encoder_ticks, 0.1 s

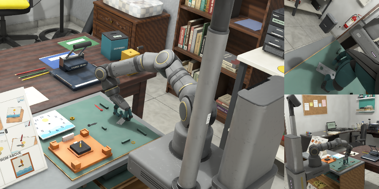R joints 28 75 47 65 -46 98 -168, 466 -49 18, -1 0 -100, -99 -13 1, 19, tips 14 17 90, 14 62 92, 6 36 62. Torso joints 532. Base. Camera -593 960 974, 60 -63 -49, -68 -73 10
2367,2904,2585,2783,1529,3162,139,19,14,17,90,14,62,92,6,36,62,532,0,0,2048

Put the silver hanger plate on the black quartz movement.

2359,2918,2579,2770,1524,3162,132,20,14,17,91,14,62,92,6,36,62,532,0,0,2048
